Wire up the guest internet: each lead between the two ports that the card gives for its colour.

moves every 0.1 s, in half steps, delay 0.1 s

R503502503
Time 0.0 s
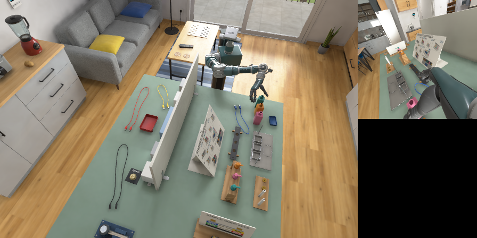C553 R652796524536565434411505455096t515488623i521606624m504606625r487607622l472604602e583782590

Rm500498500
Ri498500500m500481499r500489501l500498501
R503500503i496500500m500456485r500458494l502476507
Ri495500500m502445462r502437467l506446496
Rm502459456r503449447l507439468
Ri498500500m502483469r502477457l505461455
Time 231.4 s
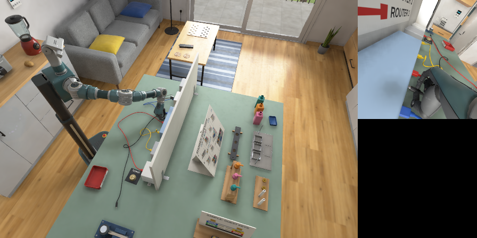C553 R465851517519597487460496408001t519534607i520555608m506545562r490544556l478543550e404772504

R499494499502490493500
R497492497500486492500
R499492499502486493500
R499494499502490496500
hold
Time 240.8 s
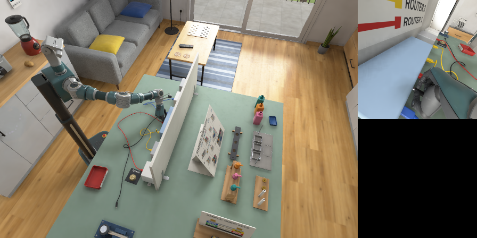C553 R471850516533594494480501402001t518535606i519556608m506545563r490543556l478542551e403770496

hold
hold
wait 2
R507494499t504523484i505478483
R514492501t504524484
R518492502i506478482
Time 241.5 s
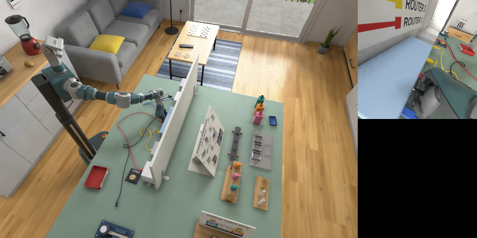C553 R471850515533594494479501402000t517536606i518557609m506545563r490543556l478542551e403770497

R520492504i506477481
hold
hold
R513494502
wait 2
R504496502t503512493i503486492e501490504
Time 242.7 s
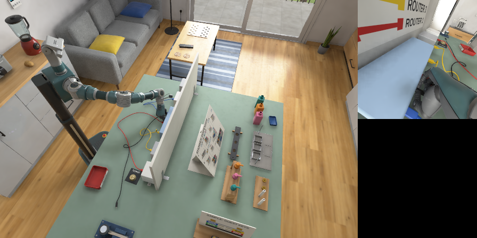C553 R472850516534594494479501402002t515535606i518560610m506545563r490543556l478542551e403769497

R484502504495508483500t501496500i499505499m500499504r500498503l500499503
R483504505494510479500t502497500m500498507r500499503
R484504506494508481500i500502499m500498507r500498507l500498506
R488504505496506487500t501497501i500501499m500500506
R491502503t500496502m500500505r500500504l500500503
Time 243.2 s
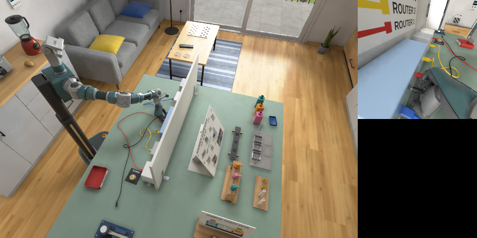C553 R470850516546588487473500404004t518534605i518563608m506543570r490541562l478540556e403769497

Rt500495502r500500502l501500502
Rm500500502r500500502
Rt499496502
Rt499499501i500499501r500499501l500500501
R493502504499502501500t499502500i500496501
R488502505t499503500
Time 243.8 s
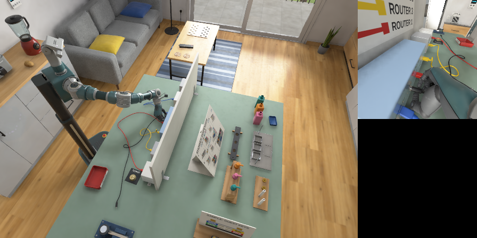C553 R470851516547587487472501404005t519532607i518562607m506543574r490541565l479539559e403770497

Rt499504500i500495500
Ri500500499
Rt500501498i501497498
Rt501507495i502491495m500500498r500501498l500500498
Rt502512492i503486492m500500497r500500497
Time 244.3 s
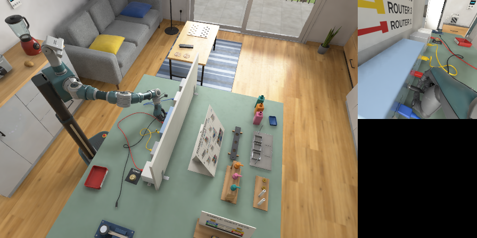C553 R468851517547587486471500404001t518535606i518559608m506543574r490540566l479539559e403770497

Rt501513493i502486492m500500497l501500497
Rt502515491i503485491m500500497r500500497
R501498501t503520488i504481487m500500497r500500497l501501498
R507496502t503521487i503480485m500500497r500500497l500501498
R510496502t503522486i504478485m500500497r500500497l500500498
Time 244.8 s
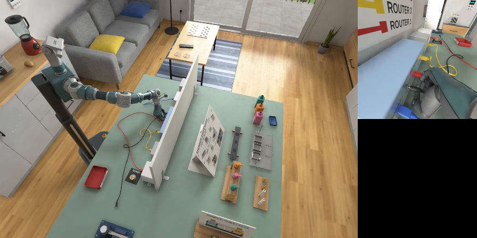C553 R468851517546587486471500404000t518536605i519557607m506543569r490540561l479540556e403770498

R513496499m500500497l500500498
R516498499i505478484m500500497r500501497l500501498
R517498501m500500497l500501498
R516498499
Rm500501499r499501499l500501499
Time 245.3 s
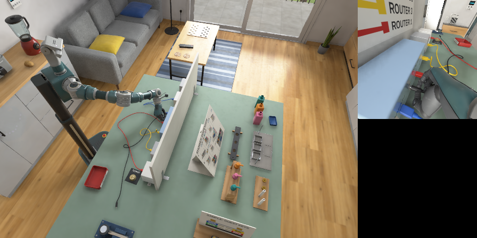C553 R469851517546587485471500404000t516537605i518558608m507543564r491541557l479541552e403771499

R511498500
hold
Rm500501499r500502499
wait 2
R503498500t502511494i502487493r500499500
R497498500t500499500i500499500m500500501
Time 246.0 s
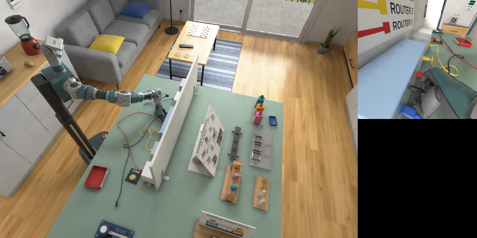C553 R470851516546587485471500404000t516538605i518558608m506545563r490543556l478542551e403771500

Ri498500500
Rt499498500i494501498
R496494501t500498501i498501499
R493490501t500497501i499502499
R491480503t501493501i499505499m500499504r500498502l500498502
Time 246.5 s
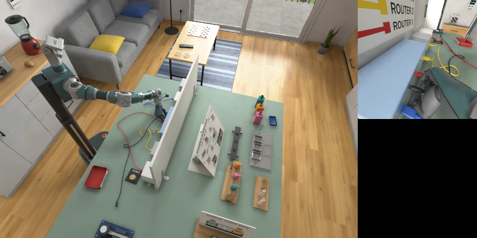C553 R471851516547587486471500404002t516536605i518561608m506545563r490542556l478542551e403770498

R489470502t502492501i499504499m500500506r500499506l500499503
R483462497500506500500t502492502m500500506r500499505l501498505
R475460491500514500500t501497501m500500506l500500504
R465462480500524500500t500501500m500499505r500500502l500500503
R457468469500534500500i500499500r500500502l500500502
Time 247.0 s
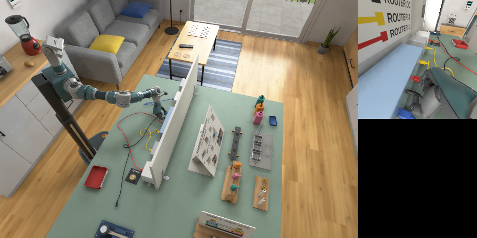C553 R468844516546587484467500405013t517527607i517565607m506544570r490540561l478540556e403767495

R451476458500542500500r500500502
R448484453500548500500t500501500r500500502
R445488450500552500500r500500502l500500501
R445490450501554501500r500500502
R447488448501554501500
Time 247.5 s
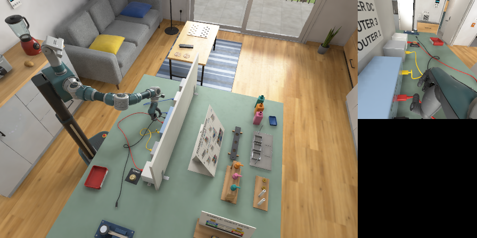C553 R456838505538587469436500424010t517529606i518564607m506543574r490540564l478540558e401766488

R448488450500550500500l501499501
R451488453499546501500
R458490460500540500500
R469492472500532500500
R478496482500520500500
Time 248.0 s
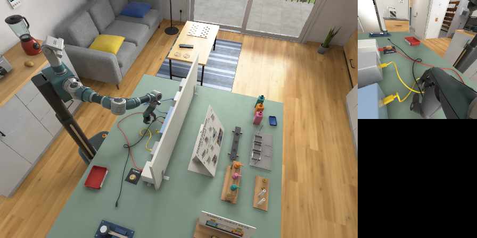C553 R443836493521587456410500457009t517530606i518564607m506543574r490540566l479539560e397766479

R488498490500510500500
hold
hold
hold
B498498499
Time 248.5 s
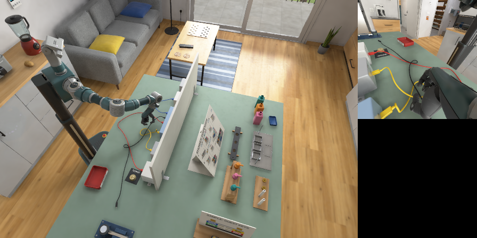C553 R440835490517587455406500466009t517530606i518564607m506543574r490540566l479539560e396767476

B492494496
R497498500 B483488491
B473482486
B464475481
B457470478
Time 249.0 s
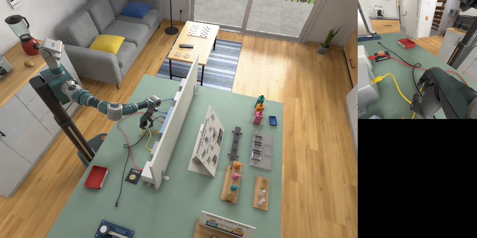C553 R437835477516587454405500468009t517530606i518564607m506543574r490540566l479539560e393767467

B451466475
B447463473
B443461471
B441460469
R496498501 B440460469
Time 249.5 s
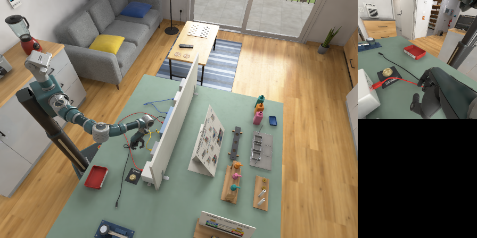C553 R422835426511588453402500478009t517530606i518564607m506543574r490540566l479539560e376767418

B442461470
B445463472
B449465474
B455469477
B462473480
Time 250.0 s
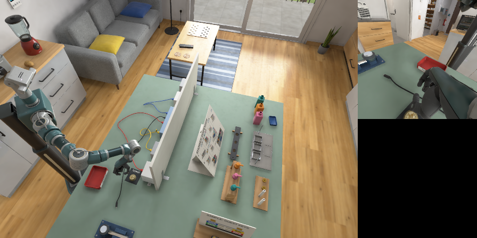C553 R404835384507588452401500487009t517530606i518564607m506543574r490540566l479539560e360767384

B469479484
B478484488
B487491493
hold
hold
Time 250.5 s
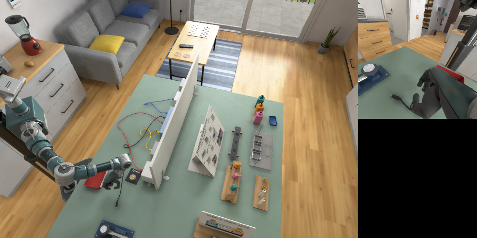C553 R394835364505588452400501492009t517530606i518564607m506543574r490540566l479539560e348767363

hold
hold
hold
hold
hold
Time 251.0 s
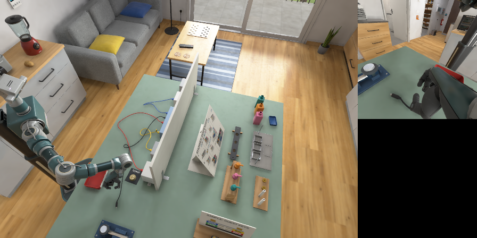C553 R394835364504587452400500492009t517530606i518564607m506543574r490540566l479539560e348767363

hold
hold
R499508493
R501520483
R504538466
R506550456497500500500
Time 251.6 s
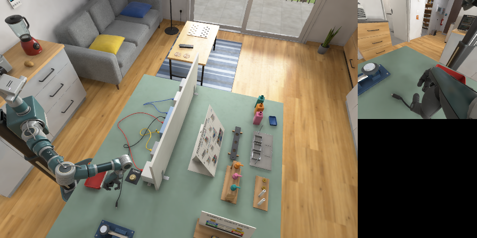C553 R395838362504588452400500492009t517530606i518564607m506543574r490540566l479539560e348768363

R508560447497498500500
R509562448
R506554456499498499500
R503546468
R499536479
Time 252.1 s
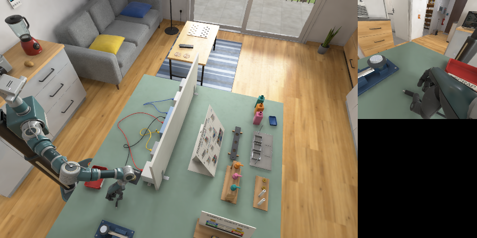C553 R397853350504587450400500491009t517530606i518564607m506543574r490540566l479539560e351774367

R499528487
R497518494
R497512497
R497506500500500500500
hold
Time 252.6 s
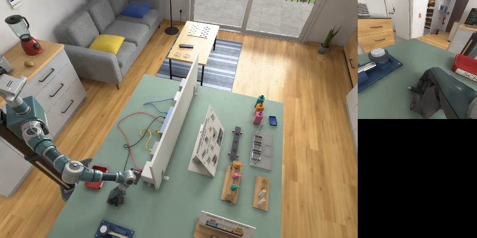C553 R398859347505587450400500491009t517530606i518564607m506543574r490540566l479539560e352776369

hold
R497504503503500500500t500502501i500498501
R497508503503502500500t500505501i500496501
R497508503503502500500
Ri500495500
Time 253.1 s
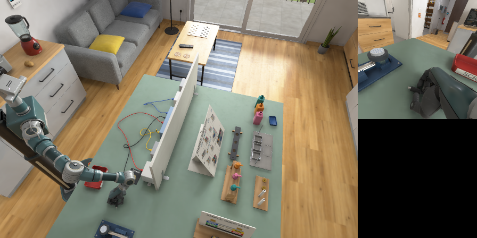C553 R397859347504587451400500492005t519533606i518562607m506543574r490540566l479539560e352777370

Rt499502500i500495500
hold
Rt499497500i500501501
Rt499500499i500499500m500500499r500500499l500500499
Rt499504498i501496499m500500497r500500497l500500498
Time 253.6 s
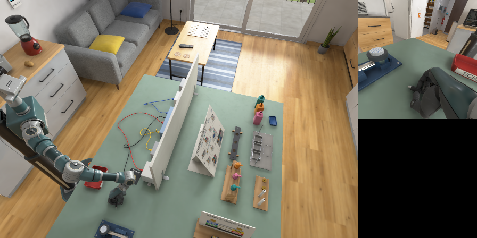C553 R397859347504587452400500492002t519533605i519558606m507543573r490540566l479539559e352777370

Rt500511495i502490496m500500497l500500497
Rt501517491i503485492m500500497r500500497
R499500501t501518490i503485491m500500497r500500497l501501497
R496496501t501519489i503483490m500500497r500500497
R493484504m500500497r500500497l501501498
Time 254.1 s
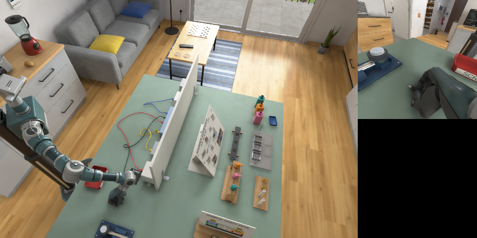C553 R398859347504588452400500492000t519536605i519557606m507544569r490540561l479540555e352777370

R487468507i504482489m500500497r500500497l500500498
R478448509t501517491i503484490m500500497l500500498
R470432514t501512494i503487493m500500497r500501497l500500498
R462422518t500508496i502491495m500500497l500501498
R458420520m500501498
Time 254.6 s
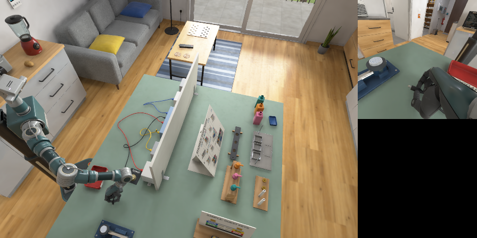C553 R394848349504587452400500492000t519536606i518557607m507544564r491541557l479540552e348772363

R461426520t500511494i502489493r499501499
R467438517t501513493i502487492l500501499
R475456512t502515491i503485490m500501500r499502499
R484472506500500500500t502517490i504484489
R490486504t502513493i503487492
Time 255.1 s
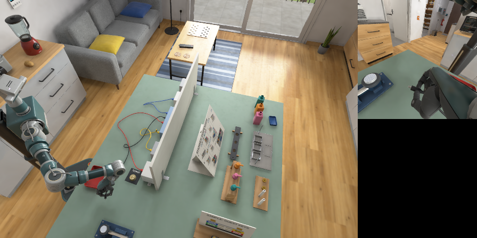C553 R386833353505587452400500491000t519536606i519557607m507545563r490543556l478542551e338767353

Rt501508496i502491495m500500499r500501499
Ri502492495
hold
Rt500508496
Re506496503 B501501500
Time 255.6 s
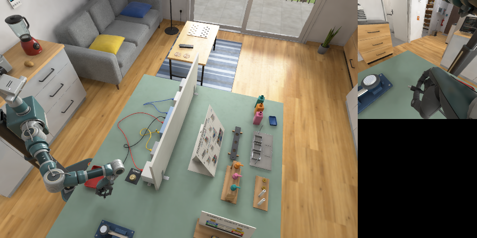C553 R385832353504587452400500491000t519536606i519557607m507545562r490543555l478542550e338766353

B505503505
B514509515
B525516527
B536524537
B544529545
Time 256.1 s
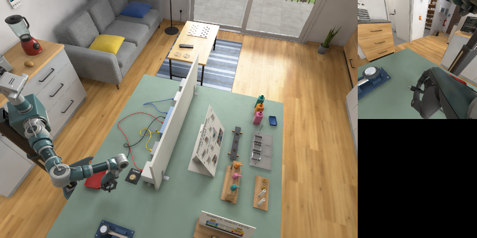C553 R396832370508588452401501485001t519536606i519557607m507545562r490543555l478542550e349766368

B550534552
B553537556
B554538558
B554537557
R496498498 B551535555
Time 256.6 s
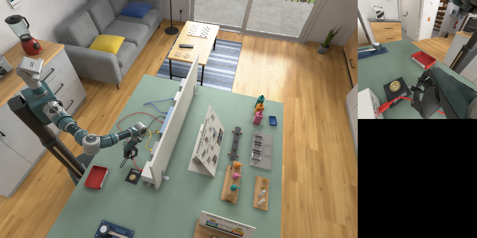C553 R422832430516587454406500466001t519536606i519557607m507545562r490543555l478542550e376766417

B547532550
B540528543
Rt502508496m500500501r500500501 B532521533
B522515523
B511507512
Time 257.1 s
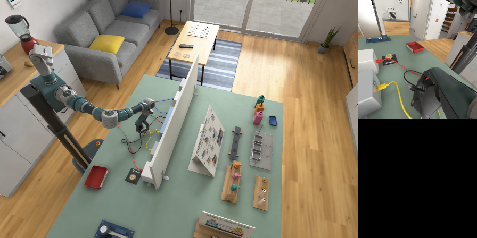C553 R434832475523587457412500453001t519535606i519557607m507545562r490543556l478542550e390766456

B505502506
B508499507
B518499514
B529499522
B538500530
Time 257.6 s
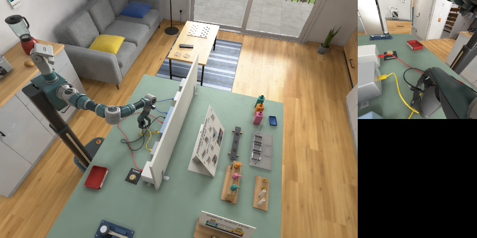C553 R437832482524588458413501451001t519535606i519557607m507545563r490543556l478542550e393766462

B545500536
B550500540
B554500543
B557500545
B559500547
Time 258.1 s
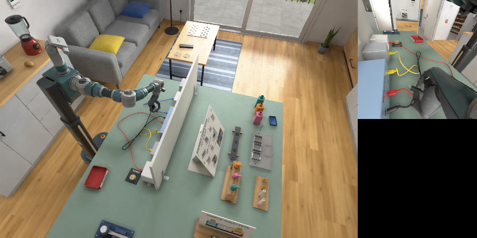C553 R455832525530588462421500439001t519535606i519557607m507545563r490543556l478542550e412766495

B558500547
B556501545
B552501541
B547500537
B540499533
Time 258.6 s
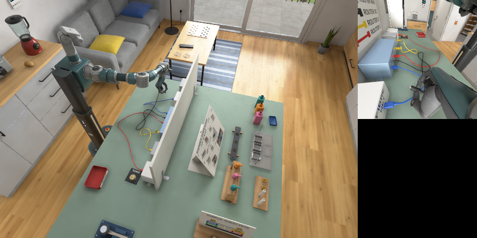C553 R468832581536587467432500427001t519535606i519557607m507545563r490543556l478542550e432766548

B533499527
B524500520
B515500512
hold
hold
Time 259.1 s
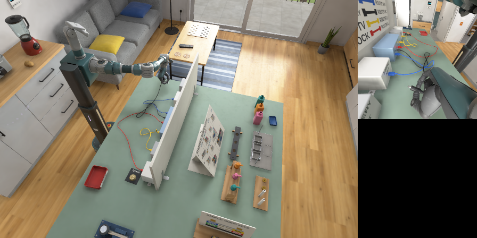C553 R470832602538587469437500422001t519535606i519557607m507545563r490543556l478542550e437766566

hold
hold
hold
hold
hold
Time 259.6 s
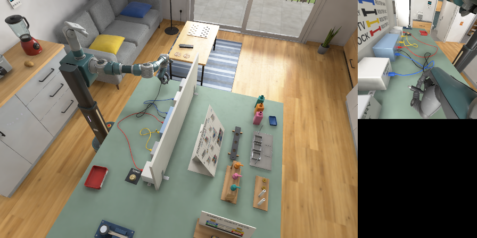C553 R470832601538587469437500423001t519535606i519557607m507545563r490543556l478542550e437766567

hold
hold
hold
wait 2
R504504502500496500500
R513510505501492501500t502507497
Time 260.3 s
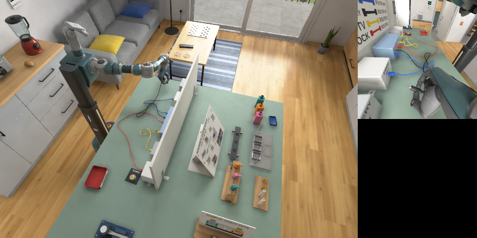C553 R470832601538588470437500422001t519535606i519557607m507545563r490543556l478542550e437766567

R528520512503484503500
R542528519504476504500
R553538522504468507500
R559544522505464509500t501510495i501490493
R554544520504466507500t501512494i502488492
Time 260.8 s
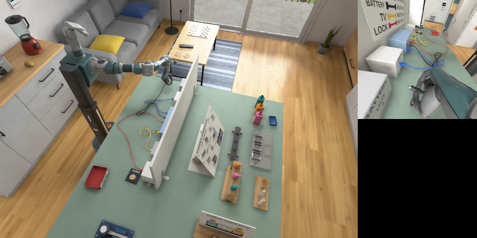C553 R480840606538590479453500412001t520535606i519557607m507545563r490543556l478542550e437767573

R545540519503470506500t501514493i503486491
R529532514503478506500t502516492i504485490
R517522506503486503500t502518490i504483488
Rt502517490i504484488
Rt501512494i503487492m500500499r500500499
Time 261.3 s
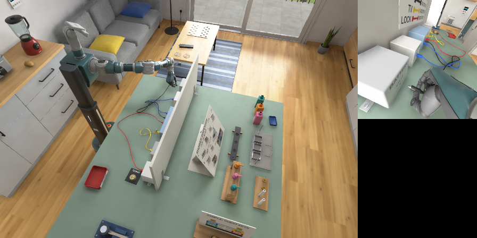C553 R490849610537592489471500404000t520536606i519557607m507545563r490543556l478542550e437769580

Rt501508497i502491495r500501499
R497498500t501507497i502492495r500500499
R499500499e500514500
R502502496500498500500i501491494m500500501e500510500
R507504493500496500500e499508499
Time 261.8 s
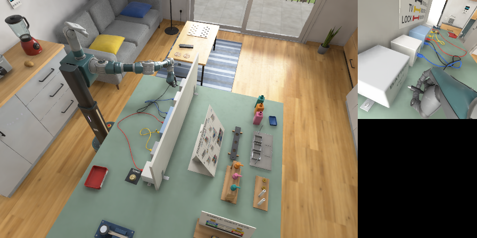C553 R490849610537592489471500404001t520535606i519557607m507545562r490543555l478542550e437770579

R512506492501496499500
R515510489500496497500
R513506491
R509500495
hold
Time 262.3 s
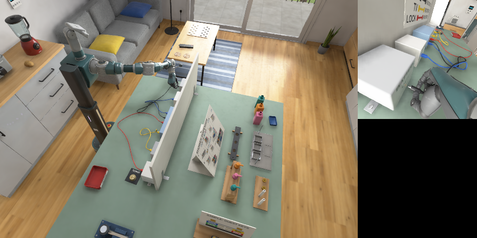C553 R494851608538592490474500403001t520535606i519557607m507545563r490543555l478542550e437771579

hold
R496498498
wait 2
R499498499
R502498496
R504498496
